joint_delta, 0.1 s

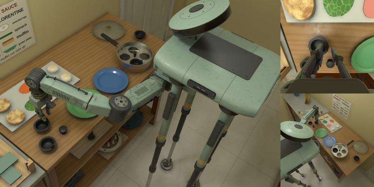R joints -92 101 82 73 -98 -101 18, 573 494 80, 0 0 -100, -1 -100 0, 26. Torso joints 618. Base. Camera -202 970 1226, 33 -57 -75, -81 -58 9

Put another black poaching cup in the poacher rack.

R493487504515509509495500 B500500500
